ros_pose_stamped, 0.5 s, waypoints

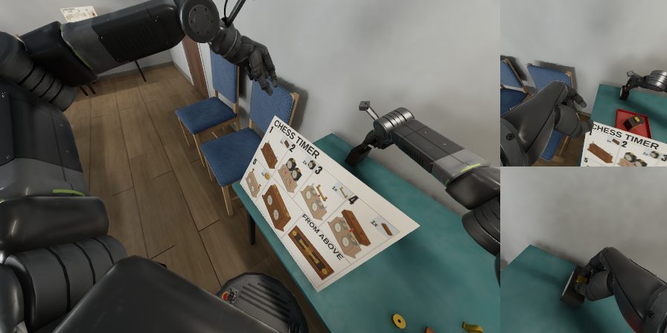R 738 -187 872, 15 21 -97, 80 -59 0, 3, tips 15 33 124, 16 59 125, 6 44 71, -10 40 63, -21 39 57. L 540 161 1143, 0 -55 -84, -100 0 0, 16, tips 15 -25 124, 15 -69 126, 7 -43 74, -10 -40 66, -22 -39 59. Base. Camera 100 32 1346, 59 27 -76, 39 -92 -3
right_pose: {position: {x: 0.7381, y: -0.1868, z: 0.8720}, orientation: {x: -0.885, y: -0.446, z: -0.117, w: 0.059}}
right_gripper: {position: 0.0029}
right_thumb: {thumb_x: 0.0153, thumb_y: 0.0332, thumb_z: 0.1244}
right_index: {index_x: 0.0159, index_y: 0.0586, index_z: 0.1253}
right_middle: {middle_x: 0.0064, middle_y: 0.0436, middle_z: 0.0708}
right_ring: {ring_x: -0.0096, ring_y: 0.0401, ring_z: 0.0626}
right_little: {little_x: -0.0209, little_y: 0.0392, little_z: 0.0566}
left_pose: {position: {x: 0.5401, y: 0.1612, z: 1.1430}, orientation: {x: 0.678, y: -0.678, z: 0.203, w: 0.200}}
left_gripper: {position: 0.0160}
left_thumb: {thumb_x: 0.0153, thumb_y: -0.0250, thumb_z: 0.1244}
left_index: {index_x: 0.0155, index_y: -0.0687, index_z: 0.1257}
left_middle: {middle_x: 0.0065, middle_y: -0.0433, middle_z: 0.0740}
left_ring: {ring_x: -0.0099, ring_y: -0.0402, ring_z: 0.0660}
left_little: {little_x: -0.0215, little_y: -0.0389, little_z: 0.0595}
base: {forward: 0.0000, left: 0.0000, turn_left: 0.000}

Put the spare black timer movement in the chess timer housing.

right_pose: {position: {x: 0.7385, y: -0.1866, z: 0.8802}, orientation: {x: -0.885, y: -0.447, z: -0.117, w: 0.059}}
right_gripper: {position: 0.0000}
right_thumb: {thumb_x: 0.0163, thumb_y: 0.0412, thumb_z: 0.1225}
right_index: {index_x: 0.0169, index_y: 0.0516, index_z: 0.1233}
right_middle: {middle_x: 0.0064, middle_y: 0.0438, middle_z: 0.0649}
right_ring: {ring_x: -0.0096, ring_y: 0.0400, ring_z: 0.0586}
right_little: {little_x: -0.0207, little_y: 0.0397, little_z: 0.0532}
left_pose: {position: {x: 0.5402, y: 0.1613, z: 1.1430}, orientation: {x: 0.678, y: -0.678, z: 0.203, w: 0.200}}
left_thumb: {thumb_x: 0.0155, thumb_y: -0.0250, thumb_z: 0.1244}
left_index: {index_x: 0.0159, index_y: -0.0685, index_z: 0.1257}
left_middle: {middle_x: 0.0065, middle_y: -0.0434, middle_z: 0.0742}
left_ring: {ring_x: -0.0099, ring_y: -0.0402, ring_z: 0.0655}
left_little: {little_x: -0.0208, little_y: -0.0393, little_z: 0.0596}
base: {forward: -0.0002, left: -0.0001, turn_left: 0.000}
